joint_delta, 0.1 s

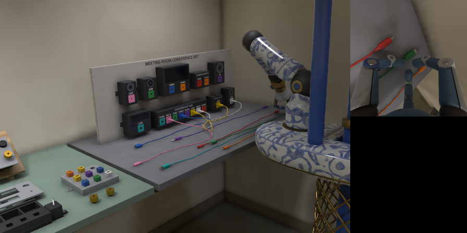R joints 8 57 -51 104 64 14 53, 392 -475 37, 3 -58 -81, -84 -46 30, 19, tips 0 -18 133, 15 9 133, -15 9 132. Torso joints 513. Base. Camera -556 1262 526, 71 -65 -26, -69 -73 -5

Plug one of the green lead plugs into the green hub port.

R497509493494499507512500t500500500i500500500m499500500 B500500500
